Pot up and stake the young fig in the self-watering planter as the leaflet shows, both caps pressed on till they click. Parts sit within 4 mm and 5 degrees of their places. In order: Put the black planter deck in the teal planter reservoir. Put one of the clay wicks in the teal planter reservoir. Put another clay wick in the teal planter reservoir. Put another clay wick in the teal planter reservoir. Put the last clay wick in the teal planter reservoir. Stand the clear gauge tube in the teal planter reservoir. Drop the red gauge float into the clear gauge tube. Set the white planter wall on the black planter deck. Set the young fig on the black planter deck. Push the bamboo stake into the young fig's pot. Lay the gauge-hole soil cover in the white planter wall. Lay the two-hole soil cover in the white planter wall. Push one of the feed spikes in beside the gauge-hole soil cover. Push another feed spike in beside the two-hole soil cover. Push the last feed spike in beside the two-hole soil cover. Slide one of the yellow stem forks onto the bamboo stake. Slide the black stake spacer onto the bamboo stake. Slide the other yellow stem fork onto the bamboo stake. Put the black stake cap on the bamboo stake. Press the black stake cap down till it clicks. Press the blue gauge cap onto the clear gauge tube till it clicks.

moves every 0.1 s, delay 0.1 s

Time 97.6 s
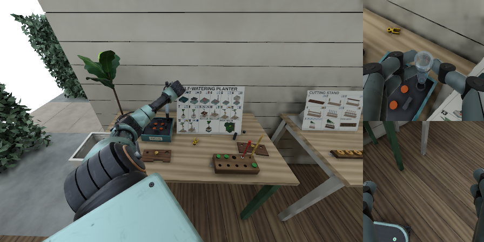C539 R587661218558563552572490431126t500425646i512574647m488574647e499602133 L473610448466564569589499545016t500517645i512485646m488485646e444589348 E553539

hold
hold
hold
L501499499498500499500
L501499499496500499500
L501499499495500499500
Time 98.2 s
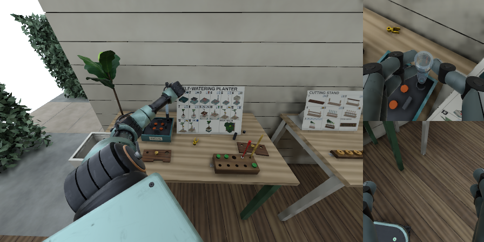C539 R587661218558563552572490431126t500425646i512574647m488574647e500602133 L474610448466564569589499545016t500517645i512485646m488485646e444589348 E553539

L501499499495500499500
hold
L500500499
hold
hold
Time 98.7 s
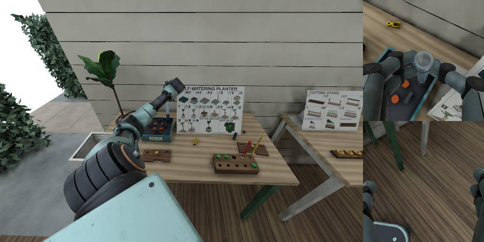C539 R587661218558563552572490431126t500425646i512574647m488574647e499602133 L474610447467569564589501545016t500517645i512485646m488485646e446589349 E553539

L499502500
L499503500
L499503500
L500503499
L500503499
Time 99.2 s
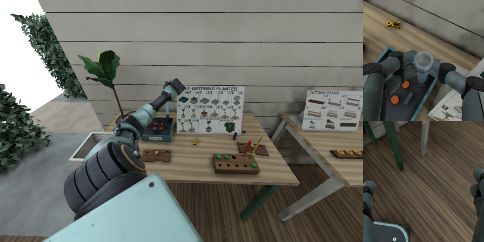C539 R587661218558563552572490431126t500425646i512574647m488574647e500602133 L474611448467569565589501545016t500517645i512485646m488485646e446589349 E553539

L500503499
L500503499
L500503499
L500502500i500513495m500511496
hold
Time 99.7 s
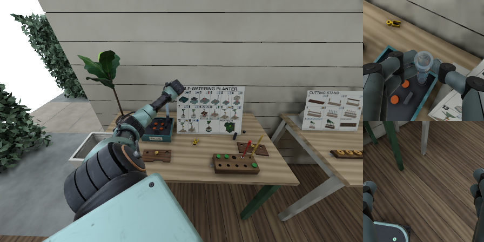C539 R587661218558563552572490431126t500425646i512574647m488574647e499602133 L474612448467569564589501545016t500517645i512485646m488485646e446589348 E553539

hold
hold
L500504499
L500508499
L500512499
L501515499500500499500
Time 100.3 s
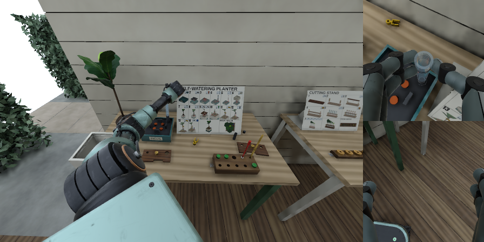C539 R587661218558563552572490431126t500425646i512574647m488574647e499602133 L474614448467569565589501545016t500517645i512485646m488485646e446590348 E553539

L501520499
L500523499
L500521499
L500516499
L500509499
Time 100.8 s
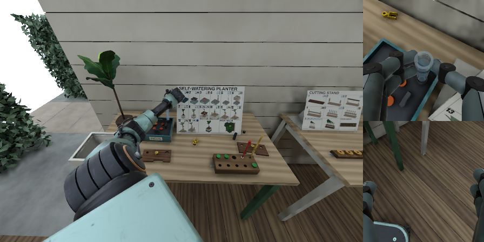C539 R587661218558563552572490431126t500425646i512574647m488574647e500602133 L474624448468569564589500545016t500517645i512485646m488485646e447594346 E553539

L500503499
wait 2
Lt500492497i500506498m500506498
L500501500t500501500i500501500m500501500
Lt500501500i500499500m500498500
L500500499t500502500i500497500m500497500
L502496494t500503500i500496500m500496500
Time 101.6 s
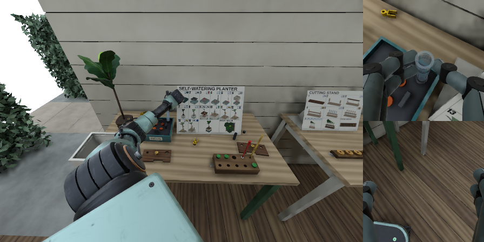C539 R587661218558563552572490431126t500425646i512574647m488574647e499603133 L474626448468569565589500545019t500520645i512484647m488484646e447595346 E553539

L504491490t500506500i500492500m500493500
L506487487500501500500t500505500
L507487486500503501500m500495500
L509488485500507502500
L513490482501511502500
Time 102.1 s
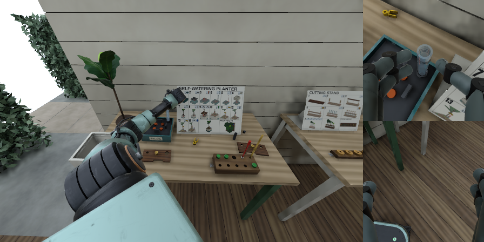C539 R587661218558563552572490431126t500425646i512574647m488574647e499603133 L476621443469569565590500543032t500525645i512476647m488477646e443593346 E553539

L519492477502515502500
L526493471502517503500
L531496467503518503500
L536497465504518503500
L537499465504518503500
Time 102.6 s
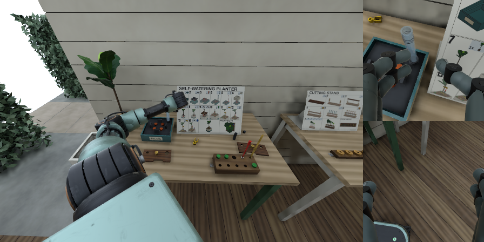C539 R587661218558563552572490431126t500425646i512574647m488574647e500603133 L488617430484565574598504518033t500526645i512475647m488475647e431584344 E553539

L538500465504518503500
L538501465504519503500
L539502465504518503500
L539502466505518503500
L539502467505518503500
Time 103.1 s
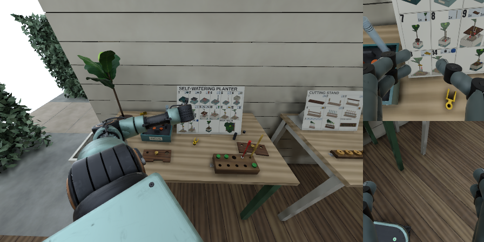C539 R587661218558563552572490431126t500425646i512574647m488574647e500603134 L508616412506559581599510486033t500526645i512475647m488475647e430590340 E553539

L539502467505518504500
L538502467505518504500
L539502467505518504500
L539502466505518504500
L540501466505518504500
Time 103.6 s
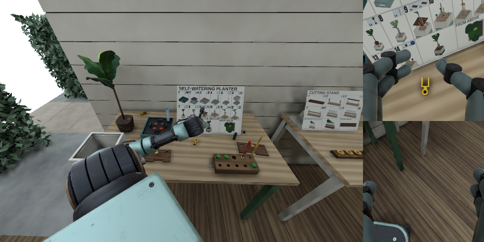C539 R587661218558563552572490431126t500425646i512574647m488574647e499603134 L528617395528553580588519457033t500526645i512475647m488475647e440612328 E553539

L541501465504518504500
L541501466504518504500
L541501467504518504500
L541500467503518504500
L542501467503519504500
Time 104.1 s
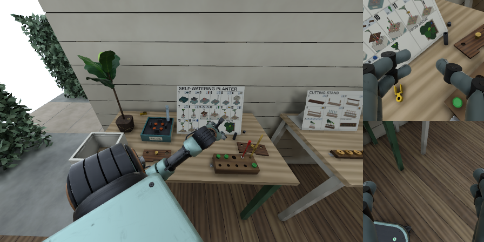C539 R587661218558563552572490431126t500425646i512574647m488574647e499603134 L550617378549550572569529433033t500526645i512475647m488475647e460629307 E553539

L542501470503519503500
L541502473502518502500
L537504479502517502500
L532505485502516501500
L524506493502514500500
